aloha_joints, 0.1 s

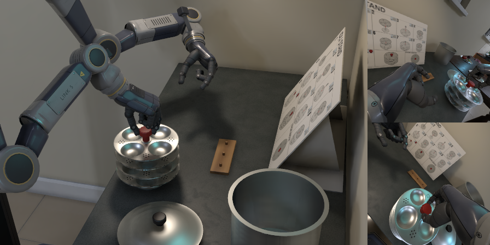R joints 15 29 -79 104 0 -85 53, 396 50 153, 0 1 -100, 97 26 0, 15, tips 15 25 124, 15 65 125, 7 45 63, -10 43 56, -22 42 51. L joints 31 33 17 54 54 -108 -32, 470 285 163, -27 -82 -50, -95 31 0, 33, tips 15 -14 124, 15 -80 125, 7 -44 74, -10 -40 66, -21 -39 60. Torso joints 679. Base. Camera 719 -976 884, -18 81 -55, 98 20 -3
[0.544, 0.575, 0.303, 0.943, 0.943, -1.891, -0.566, 0.35, 0.015, -0.014, 0.124, 0.015, -0.080, 0.125, 0.007, -0.044, 0.074, -0.010, -0.040, 0.066, -0.021, -0.039, 0.060, 0.264, 0.500, -1.372, 1.811, -0.009, -1.490, 0.929, 0.15, 0.015, 0.025, 0.124, 0.015, 0.065, 0.125, 0.007, 0.045, 0.063, -0.010, 0.043, 0.056, -0.022, 0.042, 0.051, 0.679, 0.000, 0.000, 0.000]

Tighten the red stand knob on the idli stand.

[0.543, 0.577, 0.303, 0.943, 0.943, -1.892, -0.563, 0.35, 0.016, -0.014, 0.124, 0.015, -0.080, 0.125, 0.007, -0.044, 0.074, -0.010, -0.040, 0.066, -0.021, -0.039, 0.060, -0.044, 0.529, -1.197, 1.686, -0.154, -1.777, 1.369, 0.00, 0.017, 0.043, 0.120, 0.018, 0.048, 0.120, 0.007, 0.044, 0.063, -0.010, 0.043, 0.056, -0.021, 0.041, 0.051, 0.677, 0.000, 0.000, 0.000]
